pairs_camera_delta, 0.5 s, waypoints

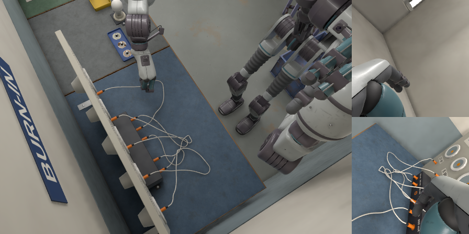R -136 -146 1173, -24 41 88, 31 89 -34, 23, tips 24 28 133, 25 89 135, 9 54 93. L 197 -33 418, -80 60 4, 21 20 96, 119, tips 21 14 152, 30 -130 154, 6 -130 154. Base. Camera 2021, 2 -35 -94

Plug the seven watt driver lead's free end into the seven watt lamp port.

R: position x=+12 y=-80 z=+13 rotation rx=+0.2 ry=+0.1 rz=-0.1 grip=+1 thumb thumb_x=+0 thumb_y=-1 thumb_z=+1 index index_x=+0 index_y=+0 index_z=+0 middle middle_x=+0 middle_y=+1 middle_z=-1 | L: position x=+0 y=+0 z=+0 rotation rx=+0.0 ry=+0.0 rz=-0.1 thumb thumb_x=+0 thumb_y=+0 thumb_z=+0 index index_x=+0 index_y=+0 index_z=+0 middle middle_x=+0 middle_y=+0 middle_z=+0 | base forward=+0 left=-1 turn_left=+0.0
